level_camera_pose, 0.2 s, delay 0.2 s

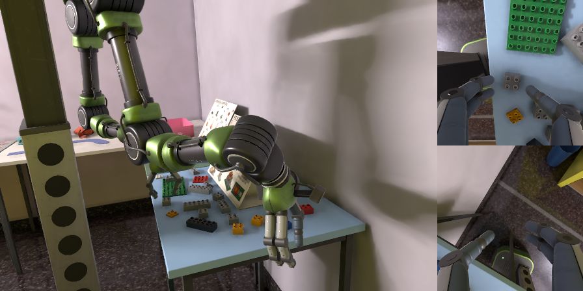R 119 349 508, 16 98 -13, -56 -1 -83, 52, tips 0 -35 145, 12 34 146, -12 34 146. L -225 442 1031, -4 100 9, 98 2 18, 52, tips 0 35 145, 12 -34 147, -12 -34 146. Base. Camera 492, -2 26 97, 100 6 0
R530587377516598487444499417052t500500500i500500500m500500500 L444610508496600509598502518052t500500500i500500500m500500500 B500500500

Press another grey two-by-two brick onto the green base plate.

Ri500501500m500501500 L446608508497600499599503517052m500499500
